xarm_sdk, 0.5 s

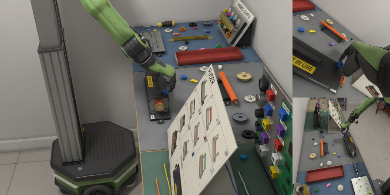R 353 -601 99, 0 0 -100, 100 -6 0, 14, tips 11 27 124, 19 69 126, 6 43 70, -10 41 62. Base. Camera 158 -1817 843, 8 84 -53, 99 -14 -6
arm.set_servo_cartesian([353.5, -601.0, 99.1, -179.8, -0.2, 86.3])
arm.set_gripper_position(127)
arm.move_thumb(11.0, 26.6, 124.4)
arm.move_index(19.0, 68.6, 125.8)
arm.move_middle(6.4, 43.1, 70.2)
arm.move_ring(-10.2, 41.4, 62.1)
base.move(0.0, 0.0, 0.0)

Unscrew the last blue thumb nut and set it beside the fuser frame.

arm.set_gripper_position(0)
arm.move_thumb(13.2, 46.1, 119.0)
arm.move_index(17.9, 48.3, 120.6)
arm.move_middle(6.3, 43.2, 69.5)
arm.move_ring(-10.2, 41.2, 61.4)
base.move(0.1, 0.0, 0.0)
